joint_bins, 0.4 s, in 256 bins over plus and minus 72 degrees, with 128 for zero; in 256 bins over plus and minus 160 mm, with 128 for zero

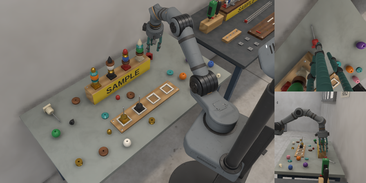R joints 27 1 46 68 -23 65 -28, 640 -333 959, 13 -15 -98, -28 -95 11, 53. Torso joints 760. Base. Camera -16 763 2027, 38 -53 -76, -82 -58 0

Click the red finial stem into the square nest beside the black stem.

128 128 154 90 123 139 131 106 128 128 128 128
